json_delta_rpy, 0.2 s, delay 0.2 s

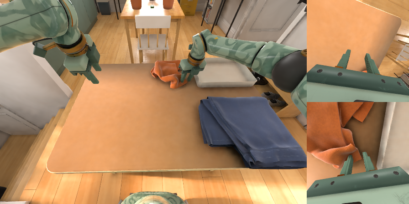R 672 -171 23, 11 8 -99, 28 -96 -5, 31. L 530 207 174, 26 0 -96, 96 0 26, 44. Base. Head 0 53. Camera 185 0 462, 61 0 -80, 0 -100 0

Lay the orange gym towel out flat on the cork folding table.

{"right": {"position": {"x": -0.2, "y": -0.4, "z": -0.9}}}
